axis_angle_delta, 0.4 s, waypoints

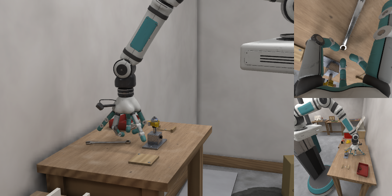R 591 266 36, 0 0 -100, -1 -100 0, 36, tips 0 -26 132, 111 -36 131, 15 21 132, -15 21 133, -112 -37 130. Base. Camera -380 1311 498, 62 -75 -22, -77 -64 -2

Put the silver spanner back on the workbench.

position: -0.3 -0.1 7.9; rotation: -0.39 0.91 -0.13 0.1; gripper: 3.7; thumb: 0.0 0.0 0.0; index: 0.1 -0.1 -0.2; middle: 0.0 0.0 0.0; ring: 0.0 0.0 0.0; little: -0.1 0.0 -0.1
base: 0.0 0.0 0.0
